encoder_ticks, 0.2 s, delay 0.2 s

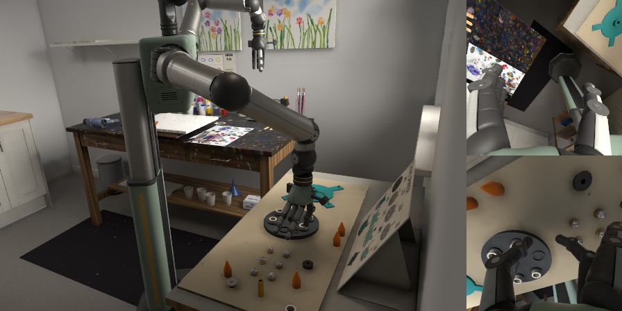R joints 80 60 -113 89 -61 -6 -103, 475 -435 886, -3 -3 -100, -73 -68 4, 37, tips 0 -28 145, 23 100 132, 0 27 147, -23 101 131. L joints -8 134 17 114 -74 42 -140, 425 387 1311, 0 0 -100, 0 -100 0, 126, tips 0 76 145, 23 -74 147, 0 -74 147, -23 -74 147. Torso joints 880. Base. Camera 267 -1434 1491, 0 94 -33, 100 -2 -5
2960,2726,766,3063,1352,1981,876,37,0,-28,145,23,100,132,0,27,147,-23,101,131,1958,3570,2244,3346,1210,2521,460,126,0,76,145,23,-74,147,0,-74,147,-23,-74,147,880,0,0,2048

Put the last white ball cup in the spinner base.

2970,2831,750,3004,1369,2033,845,37,0,-28,145,23,104,129,0,26,147,-23,102,130,1957,3570,2243,3345,1211,2520,458,126,0,76,145,23,-74,147,0,-74,147,-23,-74,147,880,0,0,2048
